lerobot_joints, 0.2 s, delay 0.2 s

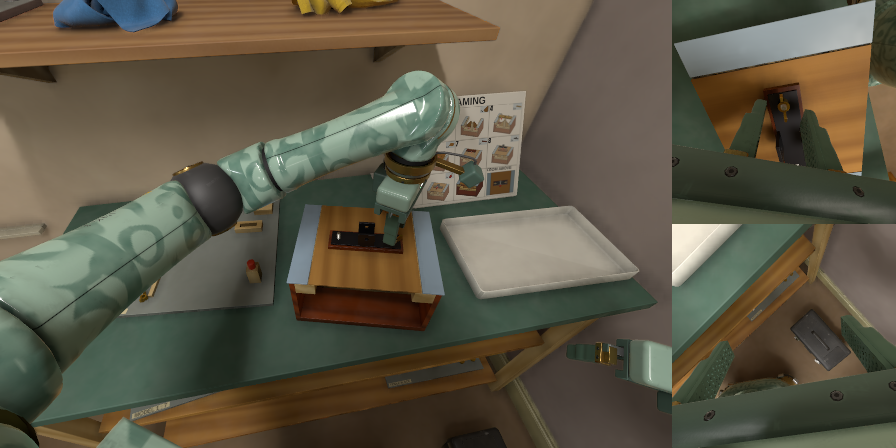R joints 34 68 -39 132 76 -94 82, 442 -311 103, 42 1 -91, 0 -100 -1, 110. L joints 80 12 -62 85 123 -143 -159, 523 49 181, 0 0 -100, -99 15 0, 36. Torso joints 283. Base. Head 20 46. Camera 164 27 551, 65 24 -72, 34 -94 0
{"right_j1.pos": 34.4, "right_j2.pos": 68.0, "right_j3.pos": -38.8, "right_j4.pos": 131.7, "right_j5.pos": 75.6, "right_j6.pos": -94.3, "right_j7.pos": 82.1, "right_grip.pos": 100, "left_j1.pos": 79.5, "left_j2.pos": 12.2, "left_j3.pos": -61.8, "left_j4.pos": 84.9, "left_j5.pos": 123.1, "left_j6.pos": -143.1, "left_j7.pos": -159.1, "left_grip.pos": 33, "t1.pos": 282.9, "forward.pos": 0.0, "left.pos": 0.0, "turn_left.pos": 0.0, "pan.pos": 19.9, "tilt.pos": 46.0}

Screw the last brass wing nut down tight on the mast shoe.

{"right_j1.pos": 34.4, "right_j2.pos": 68.0, "right_j3.pos": -38.8, "right_j4.pos": 131.7, "right_j5.pos": 75.6, "right_j6.pos": -94.4, "right_j7.pos": 82.1, "right_grip.pos": 100, "left_j1.pos": 87.1, "left_j2.pos": 21.6, "left_j3.pos": -69.0, "left_j4.pos": 95.0, "left_j5.pos": 127.8, "left_j6.pos": -136.1, "left_j7.pos": -132.9, "left_grip.pos": 38, "t1.pos": 282.9, "forward.pos": 0.1, "left.pos": -0.2, "turn_left.pos": 0.0, "pan.pos": 19.9, "tilt.pos": 46.0}
